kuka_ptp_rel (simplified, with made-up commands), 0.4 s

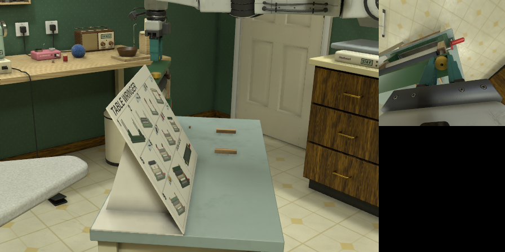R joints -26 87 74 27 -74 -94 162, 1009 101 228, 0 0 -100, 32 -95 0, 26. Torso joints 450. Base. Camera 76 1376 517, 50 -80 -32, -84 -53 2

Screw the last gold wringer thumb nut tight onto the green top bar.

PTP_REL {A1 0.16, A2 0.02, A3 -0.13, A4 -0.30, A5 0.17, A6 -0.14, A7 1.79}
GRIP(37.3)
